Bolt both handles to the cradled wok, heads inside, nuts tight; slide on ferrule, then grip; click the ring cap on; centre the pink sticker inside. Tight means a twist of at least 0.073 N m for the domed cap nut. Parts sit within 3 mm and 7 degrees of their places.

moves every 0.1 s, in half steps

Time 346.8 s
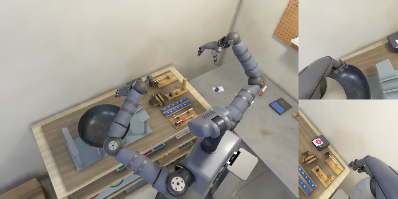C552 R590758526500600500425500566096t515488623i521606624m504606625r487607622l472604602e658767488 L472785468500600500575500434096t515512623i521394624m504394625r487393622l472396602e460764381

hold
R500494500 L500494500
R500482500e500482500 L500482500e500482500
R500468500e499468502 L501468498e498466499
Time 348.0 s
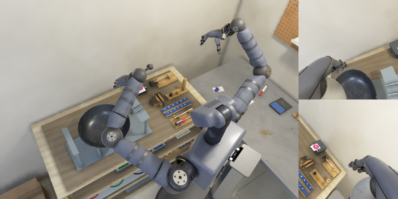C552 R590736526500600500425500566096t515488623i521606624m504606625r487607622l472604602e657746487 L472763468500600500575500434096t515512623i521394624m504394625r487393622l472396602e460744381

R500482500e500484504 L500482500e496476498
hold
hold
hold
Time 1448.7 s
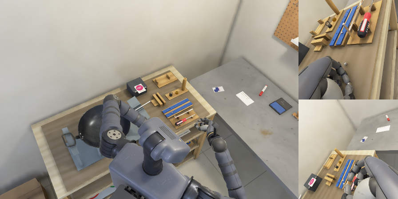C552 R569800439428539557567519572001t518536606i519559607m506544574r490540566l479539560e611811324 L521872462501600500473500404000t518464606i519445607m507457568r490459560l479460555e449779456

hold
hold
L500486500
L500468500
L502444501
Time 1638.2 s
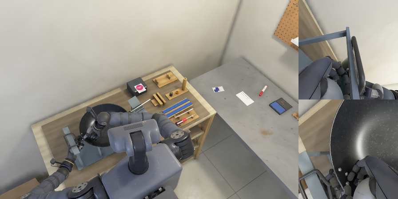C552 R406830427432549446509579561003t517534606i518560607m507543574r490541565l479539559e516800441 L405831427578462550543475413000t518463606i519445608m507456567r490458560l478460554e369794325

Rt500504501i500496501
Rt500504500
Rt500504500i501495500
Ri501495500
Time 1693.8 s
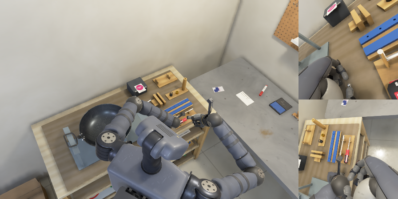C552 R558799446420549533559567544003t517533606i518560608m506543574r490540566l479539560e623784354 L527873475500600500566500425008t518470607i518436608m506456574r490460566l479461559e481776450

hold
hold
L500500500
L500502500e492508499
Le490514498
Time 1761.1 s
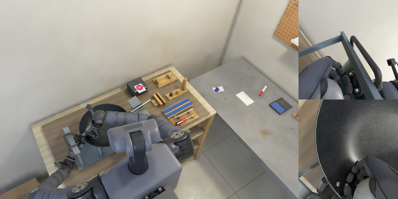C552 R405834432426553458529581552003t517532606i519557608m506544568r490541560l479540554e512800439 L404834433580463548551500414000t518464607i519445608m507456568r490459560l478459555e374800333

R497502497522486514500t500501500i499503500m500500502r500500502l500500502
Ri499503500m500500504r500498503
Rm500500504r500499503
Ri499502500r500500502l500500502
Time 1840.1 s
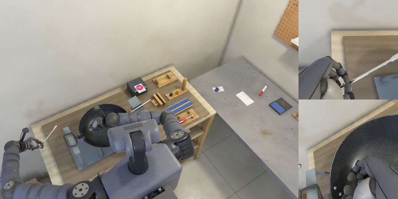C552 R411825440424555465496550586003t517533606i518561608m506543574r490540566l479539560e528799443 L344843421567573509554460426000t518461605i519447607m507455563r490458556l478459551e360772332

R478520486e477508492 L515554447516556498500
R481516485e478508490 L529550456513550495500
R484512486e484506493 L541538481509534495500
R488510492 L550524511
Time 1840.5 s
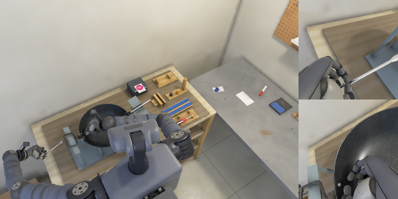C552 R406829436424555465496550586003t517533606i518561608m506543574r490540566l479539560e523801442 L350853412570571493524467409000t518461605i519447607m507455563r490458556l478459551e364781335

R495504498 L556514527500504500500
L556512532
L547508528
L533506519e499496506
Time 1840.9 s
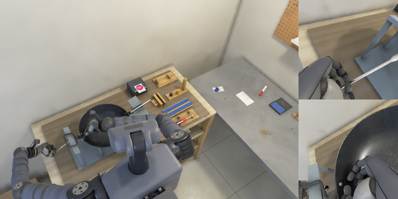C552 R406829436424555465496550587003t517533606i518561608m506543574r490540566l479539560e522801441 L361856418569571491522467408000t518461605i519447607m507455563r490458556l478459551e364783335

L516504509
hold
hold
hold
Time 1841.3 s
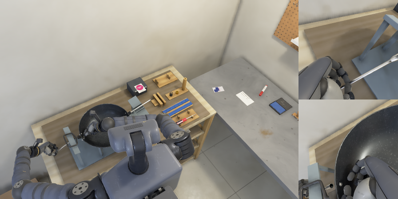C552 R406829436424555465496550586003t517533606i518561608m506543574r490540566l479539560e522801441 L363857419569571491522467408000t518461605i519447607m507455563r490458556l478459551e364782336

R496502498476516494500 L508492501496504498500
R492504499451532487500 L514486502493506497500
R487504499440540482500 L519482502489508495500
R486504498442538483500e456498487 L519480502487508494500
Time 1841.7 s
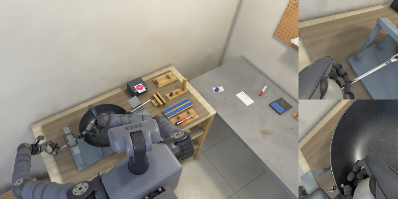C552 R404830436421550465520576562003t517533606i518561608m506543574r490540566l479539560e516803439 L366854419571569484517461409000t518461605i519447607m507455563r490458556l478459551e364781338

R488502497463524490500 L516482503489506495500
R494502499486508496500 L514486502493504497500
R496502498 L514490502
R495502496 L514492504498502499500
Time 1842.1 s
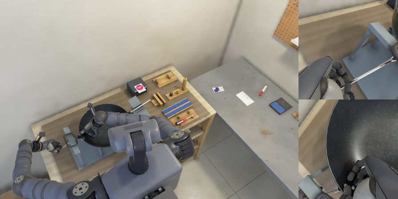C552 R402830435420549465527581552003t517533606i518561608m506543574r490540566l479539560e512802437 L369851420572566479514456411000t518461605i519447607m507455563r490458556l478459551e364779340

R495502496 L507494503
R496504498 L506494505
hold
R500500500 L502498501
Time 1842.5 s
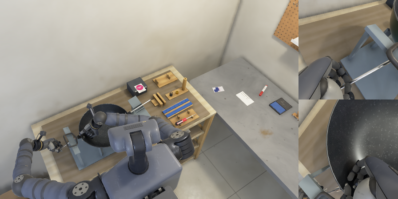C552 R401831435420549465527581552003t517533606i518561608m506543574r490540566l479539560e511802437 L370851421572566478513456411000t518461605i519447607m507455563r490458556l478459551e364778341

hold
hold
L502498501496502498500
L505496502493504497500
L507496503491506496500
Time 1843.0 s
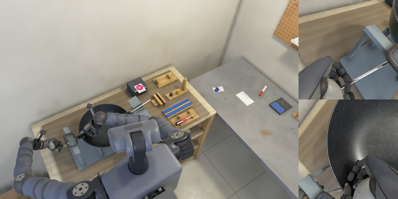C552 R401831435420549465527581552003t517533606i518561608m506543574r490540566l479539560e511802437 L371850421572564474511453413000t518461605i519447607m507455563r490458556l478459551e365778343

L507498503491506496500
R499500497 L505498502489506495500
L505496502489506495500
L504496502493504497500
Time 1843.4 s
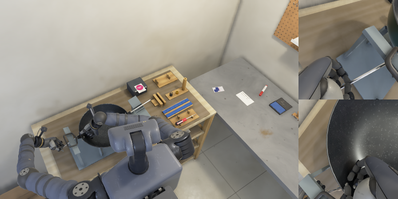C552 R401831435420549465527581552003t517533606i518560608m506543574r490540566l479539560e511802437 L372849421573560467506446416000t518461605i519447607m507455563r490458556l478459551e367779349

L502498501496504498500
L502498501496502498500
R500500500 L502498501496502498500
hold
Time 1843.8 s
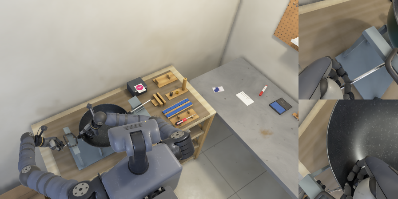C552 R401831435420549465527581552003t517534606i518560608m506543574r490540566l479539560e511802437 L372849421573558464504444417000t518461605i519447607m507455563r490458556l478459551e368779352

hold
hold
R500500500500502500500
R498500499501502498500
Ri499501500
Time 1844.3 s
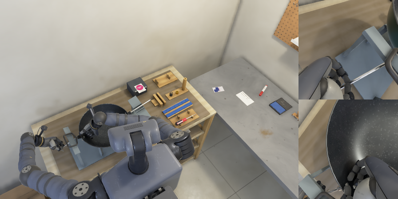C552 R401831435420549466528581552003t517534606i518560608m506543574r490540566l479539560e511802437 L372849421573558464503444417000t518461605i519447607m507455563r490458556l478459551e369779352

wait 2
Rt500499500
R499502497
R499502497499500502500
Rt501499501
hold
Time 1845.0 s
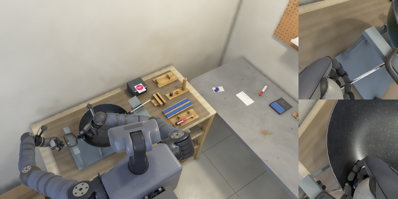C552 R401831435420549466527581552003t517534606i518561607m506543574r490540566l479539560e511802437 L372849421573558464503444417000t518461605i519447607m507455563r490458556l478459551e369779352

Lt504474478i507527475r500499500
Rt500503501i500497501 L502498501
Rt500504501i501496501
Rt500504500i501495500
R498502499t500498500i501495500
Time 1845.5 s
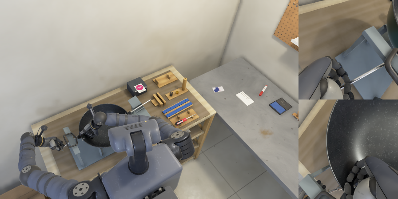C552 R401831435420549466527581552000t518536607i519556608m506543574r490540566l479539560e511802437 L373849421573558464504444417000t517461605i519447607m507455563r490457556l478459551e369779352

Ri500495500
Ri500496500
Rt500501499i500500499
Rt500505498i500499498m500500498r500500497l500500498
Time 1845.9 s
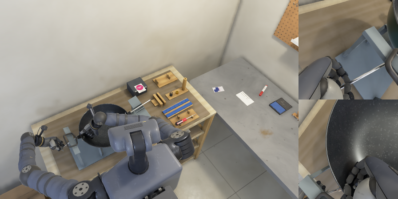C552 R401831435420549466527581552000t518534606i519554607m506543574r490540566l479539560e511802437 L372849421573558464504444417000t517461605i519447607m507455563r490457556l478459551e369779352

Ri500498498m500500497l501500497
Rm500500497r500500497
Ri501496499m500500497r500500497l501501497
Rt501505498m500500497r500500497
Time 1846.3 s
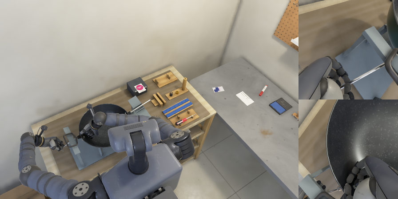C552 R401831435420549466527581552000t518535606i519554607m507543570r490540562l479540556e511802437 L372849421573558464504444417000t517461605i519447607m507455563r490457556l478459551e369779352

Rm500500497r500500497l500500498
Rm500500497r500500497l500500498
hold
R498500499496500498500t500505498m500500497r500501497l500501498 L502498501504498502500
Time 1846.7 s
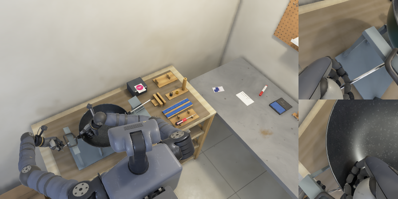C552 R401831435420549466528581551000t518535606i519554607m507543566r490540559l479540553e511802437 L372849421573558464504444417000t517461605i519447607m507455563r490457556l478459551e369779352

R498500499482510492500 L504498502518490508500
R499500497464520484500 L504498500535480516500
R498500495454526479500i500496498m500501498r500501499l500501498 L503494497546474521500
R498500495451528478500 L503494497550472520500e475492390
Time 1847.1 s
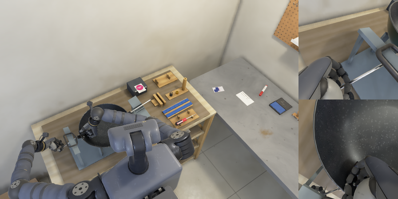C552 R401831435420549465543587523000t517535606i519554607m507544564r490541557l478541551e506802435 L372850422568573492522468408000t517461605i519447607m507455563r490457556l478459551e363778335

R498498495449528477500 L503494497550472520500
R497498497451528478500m500501499r499501499 L505496498550472520500
R497498497467520485500 L504496500552470521500
R499500497485508493500 L505496498550472520500
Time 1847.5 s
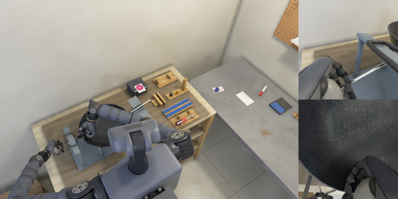C552 R401831435421550464556582491000t517535606i519554607m507545562r490542556l478542551e500800433 L372850423554578533544508410000t517461605i519447607m507455563r490457556l478459551e361779316

Rm500500501r500501501l500500501 L505494498544476520500
L506496501535480516500
Rt502504499m500499502r500500502l501500502 L507496503532484512500
L508496501530484511500
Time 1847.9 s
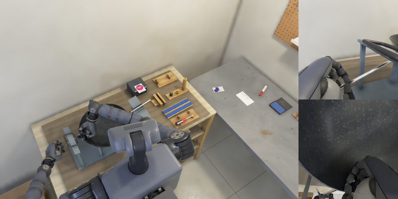C552 R401831435421550464556582490000t517535606i519554607m507545564r490543558l478542552e500800433 L372849424539571559553534423000t516461605i519447607m507455563r490457556l478459551e369793305

L509498500529484513500
R497500497 L506496501531484514500e623622474
R497500497499500502500 L507498499531482514500
L505498498533480515500
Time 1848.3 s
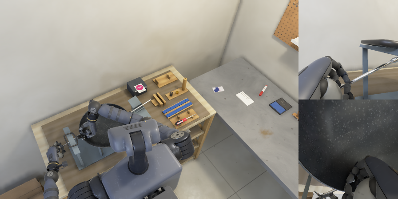C552 R401830435421549464556582490000t517536606i519554607m507544564r490543558l479542553e500800433 L371848425524559577558555440000t516461605i519447607m507455563r490457556l478459551e394817299

L505502498535480516500e683598547
L505502498538478517500e670570570
L503502497544474520500
L503502497542476519500
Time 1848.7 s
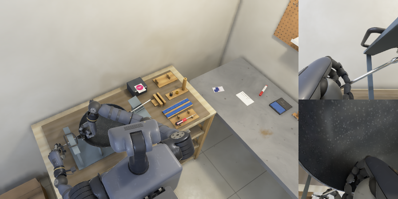C552 R401830434421549464556582490000t517536606i519554607m507544564r490543558l479542553e500800433 L371848425503536593558576469000t516461605i519447607m507455563r490457556l478459551e430834313

L504504500526484512500
hold
hold
hold
